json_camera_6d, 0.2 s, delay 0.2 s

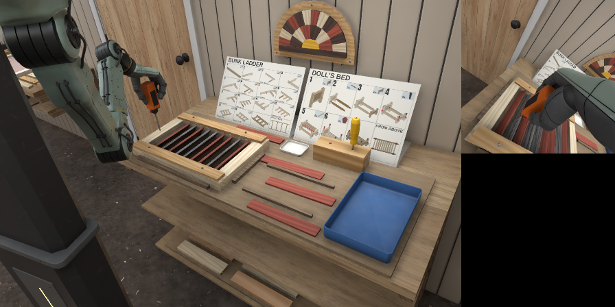R -319 -225 1396, 14 81 58, 61 -53 59, 36, tips 19 30 148, 28 84 150, 5 85 150, -16 78 145. Camera 1642, -12 -82 -56
{"arm": {"position": [-0.319, -0.225, 1.396], "rotation": [-0.784, -0.269, 0.560, 0.606, -0.529, 0.595], "gripper": 0.036, "thumb": [0.019, 0.030, 0.148], "index": [0.028, 0.084, 0.150], "middle": [0.005, 0.085, 0.150], "ring": [-0.016, 0.078, 0.145]}}

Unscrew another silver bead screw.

{"arm": {"position": [-0.361, -0.176, 1.360], "rotation": [-0.783, -0.265, 0.562, 0.607, -0.518, 0.602], "gripper": 0.020, "thumb": [0.023, 0.069, 0.134], "index": [0.026, 0.057, 0.142], "middle": [0.005, 0.071, 0.146], "ring": [-0.016, 0.078, 0.145]}}
